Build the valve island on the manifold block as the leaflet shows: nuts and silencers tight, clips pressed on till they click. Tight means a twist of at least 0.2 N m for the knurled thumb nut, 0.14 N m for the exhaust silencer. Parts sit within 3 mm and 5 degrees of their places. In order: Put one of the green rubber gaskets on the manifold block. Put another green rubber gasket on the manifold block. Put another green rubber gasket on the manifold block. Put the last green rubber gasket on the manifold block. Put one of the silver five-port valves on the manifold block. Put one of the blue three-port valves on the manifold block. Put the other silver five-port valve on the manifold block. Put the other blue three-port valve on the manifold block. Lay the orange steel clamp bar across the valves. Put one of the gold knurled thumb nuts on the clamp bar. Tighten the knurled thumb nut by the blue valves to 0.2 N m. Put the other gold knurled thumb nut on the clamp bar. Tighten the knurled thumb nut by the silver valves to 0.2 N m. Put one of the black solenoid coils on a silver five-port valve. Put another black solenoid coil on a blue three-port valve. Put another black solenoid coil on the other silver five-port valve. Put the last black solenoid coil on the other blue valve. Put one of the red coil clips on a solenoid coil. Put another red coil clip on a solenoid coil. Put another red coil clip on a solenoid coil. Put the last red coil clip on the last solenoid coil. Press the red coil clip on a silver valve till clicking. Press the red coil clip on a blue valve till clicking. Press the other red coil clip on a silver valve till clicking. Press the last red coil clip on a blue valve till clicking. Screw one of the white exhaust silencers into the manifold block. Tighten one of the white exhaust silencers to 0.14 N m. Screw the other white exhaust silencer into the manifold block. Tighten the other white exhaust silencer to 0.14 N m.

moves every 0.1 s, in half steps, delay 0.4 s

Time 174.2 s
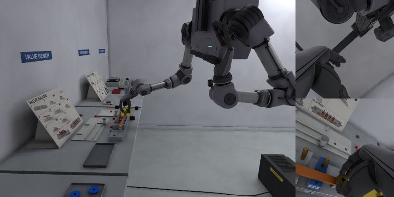C514 R460614613501600499407501537018t516529624i522563625m505562625r488543555l472540551e563552613 L548493436422438496438578496096t515512623i526395624m505394625r484394622l460398603e645546460

R501500502502604499500
R501500502502606499500
R501500502501604497500
R500500500499604498500t503520494i500493498m500488495
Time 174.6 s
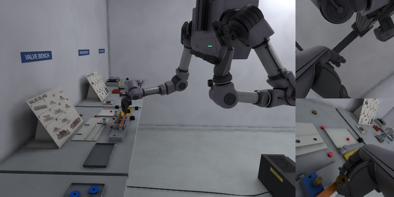C514 R460614613500600499464501593018t514529624i522562625m505562625r488543555l472540551e551558594 L548493436422438496438578496096t515512623i526395624m505394625r484394622l460398603e645546460

R500500500500606500500
R500500500500604500500
R500500500499586498500
R499500498499566498500
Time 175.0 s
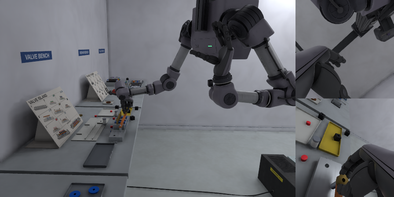C514 R460614613499600500543500590018t513529624i522562625m505562625r488543555l472540551e530555585 L548493436422438496438578496096t515512623i526395624m505394625r484394622l460398603e645546460

R499500498498538501500
R499500498498514501500
hold
hold
